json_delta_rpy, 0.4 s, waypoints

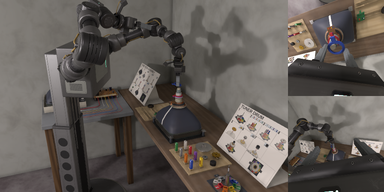R 386 -125 1495, 61 74 -29, 78 -62 8, 110. L 570 246 1092, 2 0 -100, 1 100 0, 52. Base. Camera 599 -1378 1650, -15 92 -37, 99 15 -1

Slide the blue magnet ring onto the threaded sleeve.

{"right": {"position": {"x": -1.0, "y": 1.1, "z": 0.4}, "rotation": {"roll": 0.0, "pitch": -0.1, "yaw": 0.1}}, "left": {"position": {"x": 12.3, "y": -9.8, "z": -4.0}, "rotation": {"roll": -0.1, "pitch": 0.4, "yaw": 0.8}, "grip": 0.39}}
